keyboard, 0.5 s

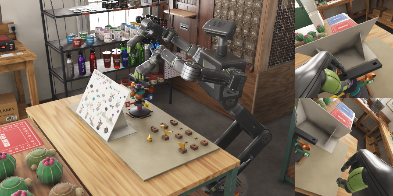R -88 699 2134, 1 100 1, -89 1 -46, 8, tips 15 30 124, 15 63 126, 7 43 75, -10 40 66, -21 39 59. L -50 766 1897, -21 93 30, 82 1 57, 7, tips 15 -31 124, 16 -62 125, 7 -45 62, -10 -43 56, -22 -42 51. Base. Camera 1008, 0 42 91, 100 0 0

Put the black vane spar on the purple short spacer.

L> f9 x7 thumb 1 0 0
